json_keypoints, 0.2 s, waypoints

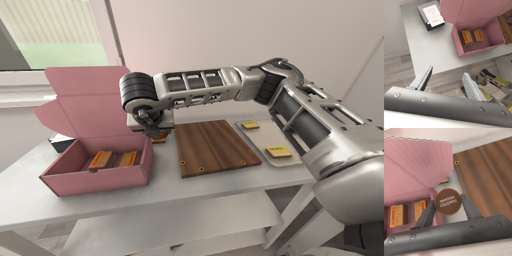R 491 -95 991, 59 -19 -79, -30 -95 1, 58. L 453 354 1112, 36 -35 -87, -70 -72 0, 70. Base. Head -26 32. Camera 121 -39 1228, 76 -37 -53, -44 -90 0
{"right": {"points": [420.3, -72.0, 1085.4, 502.6, -58.2, 990.9, 479.1, -132.3, 991.5]}, "left": {"points": [410.7, 395.9, 1216.1, 422.0, 321.9, 1112.1, 484.7, 386.5, 1111.9]}, "base": [0.0, 0.0, 0.000], "head": [-0.453, 0.559]}

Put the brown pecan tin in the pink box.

{"right": {"points": [432.6, -20.6, 1083.3, 515.5, -7.0, 989.7, 493.1, -79.0, 989.9]}, "left": {"points": [410.8, 395.9, 1216.0, 421.9, 321.6, 1112.1, 484.9, 385.9, 1111.9]}, "base": [0.0, 0.1, 0.000], "head": [-0.448, 0.551]}
